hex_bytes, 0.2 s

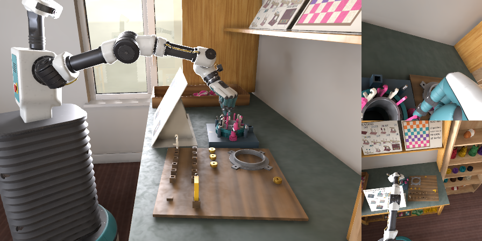R 190 346 1029, 5 100 -1, 79 -5 -62, 0, tips 16 36 124, 18 51 126, 7 45 63, -10 43 56, -22 42 50. Base. Camera 477, -1 34 94, 100 2 0

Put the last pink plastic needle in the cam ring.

80180183C800800800FFF800800800800800800800800800800800800800800800800800800
